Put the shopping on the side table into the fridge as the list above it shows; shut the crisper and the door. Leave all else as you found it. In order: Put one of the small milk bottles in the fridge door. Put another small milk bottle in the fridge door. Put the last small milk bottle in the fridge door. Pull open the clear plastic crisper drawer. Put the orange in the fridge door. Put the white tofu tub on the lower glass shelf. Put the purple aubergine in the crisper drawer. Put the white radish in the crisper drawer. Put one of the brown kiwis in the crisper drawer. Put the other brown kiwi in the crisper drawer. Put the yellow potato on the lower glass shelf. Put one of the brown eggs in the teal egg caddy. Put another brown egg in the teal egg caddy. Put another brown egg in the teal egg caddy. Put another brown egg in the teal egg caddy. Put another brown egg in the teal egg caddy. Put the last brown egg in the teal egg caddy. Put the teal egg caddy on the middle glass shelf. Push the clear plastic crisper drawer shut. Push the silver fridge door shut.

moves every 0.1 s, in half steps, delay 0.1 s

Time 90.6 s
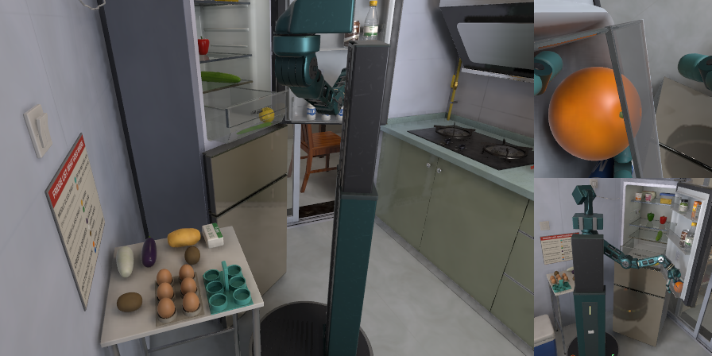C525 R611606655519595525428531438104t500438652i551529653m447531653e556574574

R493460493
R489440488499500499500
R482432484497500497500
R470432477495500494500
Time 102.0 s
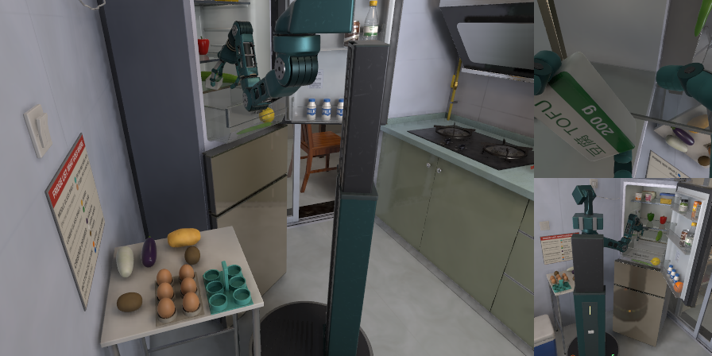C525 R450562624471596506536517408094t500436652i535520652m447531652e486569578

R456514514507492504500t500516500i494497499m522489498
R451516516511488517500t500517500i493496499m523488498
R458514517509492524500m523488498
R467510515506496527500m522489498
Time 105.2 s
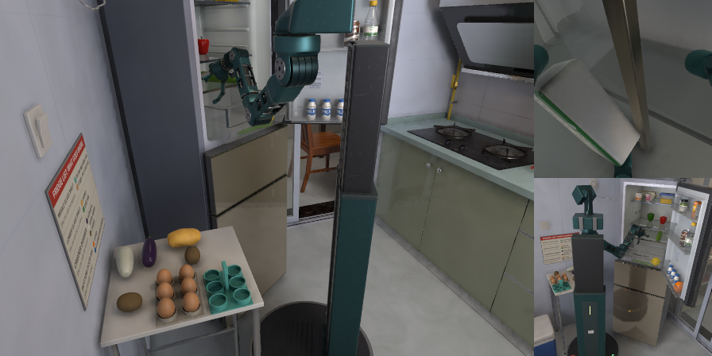C525 R427572634433574508522530407128t500427652i558533653m434538652e489582571

R501498499m504498500
R514486498
R530472497500502500500
R547464491500506497500
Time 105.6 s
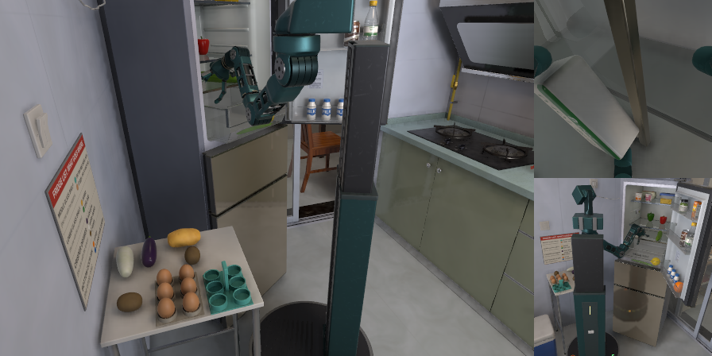C525 R429570633433574509521530407125t500429652i560535653m438536652e490582572

R557466485500510492500t500502500i499499499m503498500
R559476475502516484500t500508500i494496499m508496500
R553488469505522479500t500511500i490495499m511494500
R545496463511526476500t500510500i489494500m511494500
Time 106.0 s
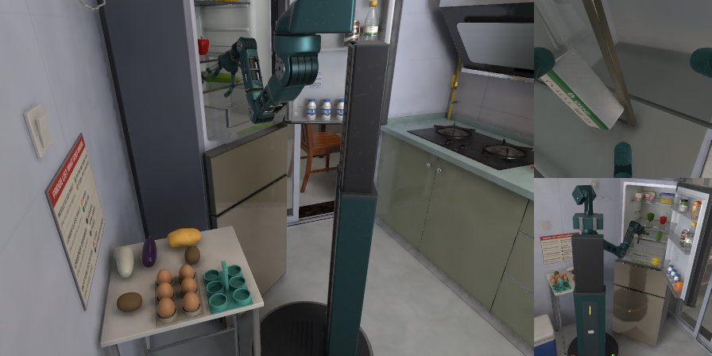C525 R442563630440578516514530406115t500434652i557533652m443533652e492581574

R538496459513526476500t500507500i489494500m510494500
R535496453515526475500t500505500i495497500m505497500
R534494449516526476500t500505500i496498500m504498500
R536494439516528479500t500502500i499499500m501500500
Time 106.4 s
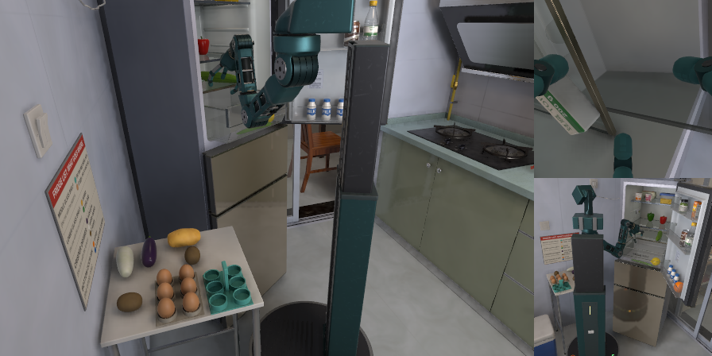C525 R452562620461584537500541409092t500444652i547527652m454527652e483584566

R533494427515532483500t500499501i493496500m507496500
R527494412513532490500t500500501i499499500m501499500
R514496401510528496500t500502500i498499500m502499500
R490500399504520499500t500509499i493496499m507496499
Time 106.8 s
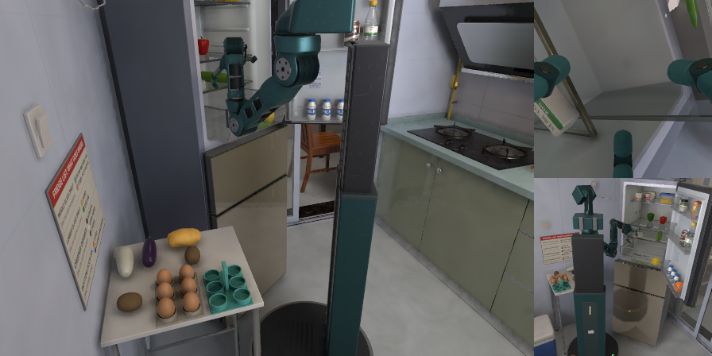C525 R458561605476582552485549414087t500444653i543525652m457525652e475587557

R467504404500508503500t500501499i502501500m499501500
R449516411497496500500t500502500
R437526416494488497500i505503501
R437540422492482497500
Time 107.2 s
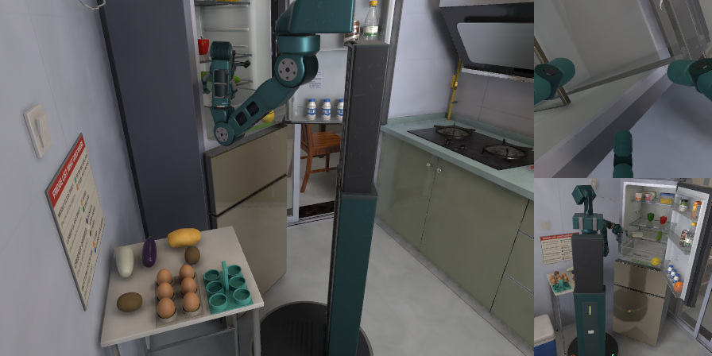C525 R450563585477582553482550415085t500448652i544525652m457525652e464590540

R443552425490480498500
R448560428489482497500
R451564431489482494500
R451570434486484491500
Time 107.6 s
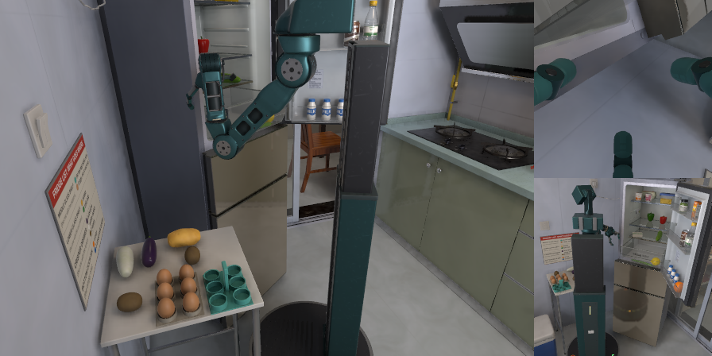C525 R437575568472586543495544410086t500449652i545526653m456525652e464597525

R451572436485484492500
R449572438485486492500
R451572436485488492500
R455572435485490492500
